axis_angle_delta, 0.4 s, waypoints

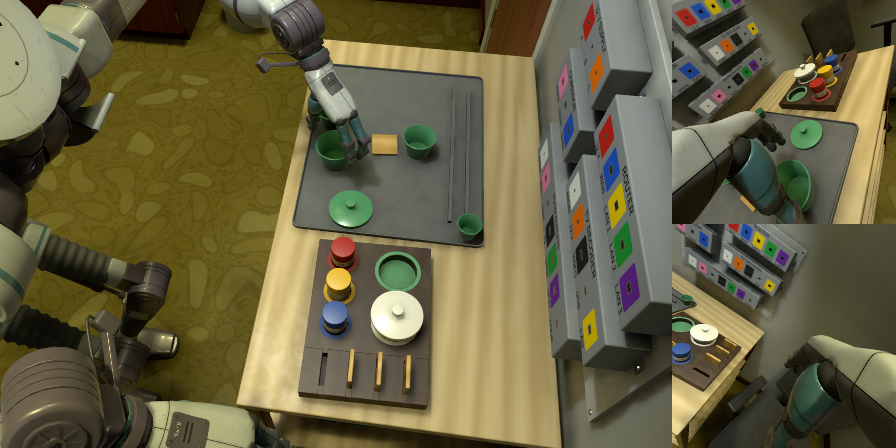R 576 -395 321, 0 0 -100, 100 0 0, 119, tips 21 -14 152, 30 130 154, 6 130 155. L 615 309 95, 0 -1 -100, -79 61 -1, 111, tips 21 8 153, 34 -124 155, 9 -124 155. Base. Camera 727 -524 1060, -7 54 -84, 99 12 -1

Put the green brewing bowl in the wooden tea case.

right position: 0.0 0.0 0.0; rotation: -0.75 0.66 -0.12 0.1
left position: 0.0 0.9 -0.8; rotation: 0.87 0.09 -0.48 0.6; gripper: 11.1; thumb: 0.0 -0.1 0.0; index: 0.0 0.0 0.0; middle: 0.0 0.0 0.0
base: 0.0 0.0 0.0
